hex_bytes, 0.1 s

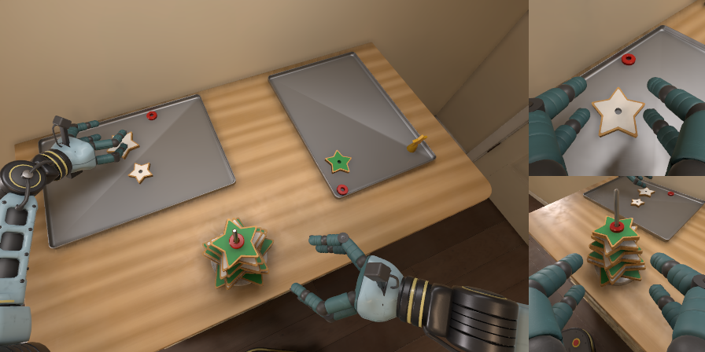R 94 488 81, -80 48 35, 40 0 92, 64, tips 19 -40 131, 19 40 131, -19 43 131, -19 -43 131. L -352 597 402, 30 50 81, 94 0 -34, 57, tips 19 37 131, 19 -37 131, -19 -37 132, -19 37 131. Base. Camera 668, 3 89 45, 100 -4 0

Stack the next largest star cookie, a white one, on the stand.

8008008008008008006D38008008008008008008008008008008008007DD8058288008008007C7800800800800800800800800800800800800800800800
